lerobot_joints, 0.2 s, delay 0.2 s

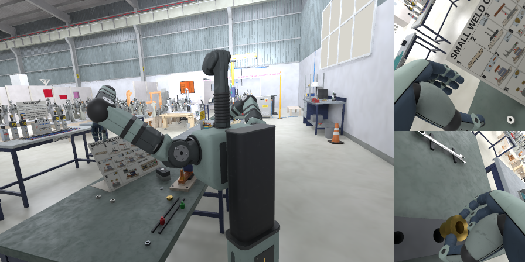R joints 132 37 26 92 29 -1 -35, 605 -302 101, 1 0 -100, 100 -1 1, 17, tips 14 19 91, 14 61 91, 5 37 56, -8 34 50. L joints 165 52 34 91 68 -16 -49, 507 410 311, 2 0 -100, -98 -20 -2, 54, tips 12 -6 104, 18 -72 105, 3 -73 106, -11 -73 103. Torso joints 720. Base. Camera -604 525 518, 84 -51 -19, -53 -85 -6
{"right_j1.pos": 131.9, "right_j2.pos": 36.5, "right_j3.pos": 25.7, "right_j4.pos": 92.5, "right_j5.pos": 28.6, "right_j6.pos": -1.1, "right_j7.pos": -34.8, "right_grip.pos": 21, "right_thumb_x.pos": 14.1, "right_thumb_y.pos": 19.0, "right_thumb_z.pos": 90.7, "right_index_x.pos": 14.2, "right_index_y.pos": 60.7, "right_index_z.pos": 91.4, "right_middle_x.pos": 5.2, "right_middle_y.pos": 36.8, "right_middle_z.pos": 55.5, "right_ring_x.pos": -8.4, "right_ring_y.pos": 34.2, "right_ring_z.pos": 49.5, "left_j1.pos": 164.7, "left_j2.pos": 51.8, "left_j3.pos": 33.8, "left_j4.pos": 90.9, "left_j5.pos": 68.1, "left_j6.pos": -15.7, "left_j7.pos": -48.6, "left_grip.pos": 67, "left_thumb_x.pos": 12.3, "left_thumb_y.pos": -6.2, "left_thumb_z.pos": 104.3, "left_index_x.pos": 17.5, "left_index_y.pos": -72.1, "left_index_z.pos": 105.4, "left_middle_x.pos": 3.4, "left_middle_y.pos": -72.9, "left_middle_z.pos": 105.7, "left_ring_x.pos": -11.0, "left_ring_y.pos": -73.0, "left_ring_z.pos": 102.6, "t1.pos": 719.9, "forward.pos": 0.0, "left.pos": 0.0, "turn_left.pos": 0.0}

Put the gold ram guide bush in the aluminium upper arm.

{"right_j1.pos": 144.0, "right_j2.pos": 37.6, "right_j3.pos": 28.6, "right_j4.pos": 103.3, "right_j5.pos": 30.7, "right_j6.pos": -8.1, "right_j7.pos": -41.4, "right_grip.pos": 3, "right_thumb_x.pos": 14.2, "right_thumb_y.pos": 29.0, "right_thumb_z.pos": 87.7, "right_index_x.pos": 15.1, "right_index_y.pos": 50.7, "right_index_z.pos": 88.4, "right_middle_x.pos": 5.2, "right_middle_y.pos": 37.8, "right_middle_z.pos": 52.9, "right_ring_x.pos": -8.4, "right_ring_y.pos": 36.0, "right_ring_z.pos": 47.2, "left_j1.pos": 164.6, "left_j2.pos": 51.7, "left_j3.pos": 33.8, "left_j4.pos": 90.7, "left_j5.pos": 68.1, "left_j6.pos": -15.8, "left_j7.pos": -48.7, "left_grip.pos": 67, "left_thumb_x.pos": 12.3, "left_thumb_y.pos": -5.2, "left_thumb_z.pos": 104.6, "left_index_x.pos": 17.5, "left_index_y.pos": -72.0, "left_index_z.pos": 105.4, "left_middle_x.pos": 3.2, "left_middle_y.pos": -73.1, "left_middle_z.pos": 105.7, "left_ring_x.pos": -11.0, "left_ring_y.pos": -72.8, "left_ring_z.pos": 102.6, "t1.pos": 719.1, "forward.pos": 0.0, "left.pos": -0.1, "turn_left.pos": 0.0}
